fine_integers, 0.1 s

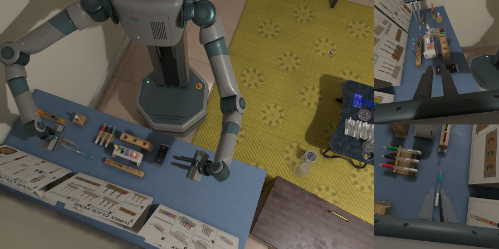R 630 -379 71, 8 38 -92, 97 -23 -1, 13. L 666 160 176, -21 -79 -57, -97 26 0, 20. Base. Camera 957 301 1552, -33 -7 -94, -11 99 -4
63008,-37930,7127,-22402,-17685,-4475,1321,66631,16047,17557,13868,-18112,7214,2000,0,0,0

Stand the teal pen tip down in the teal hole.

63156,-38203,6477,-22548,-17427,-4817,1321,66627,16078,17552,13855,-18092,7217,2000,1,1,1
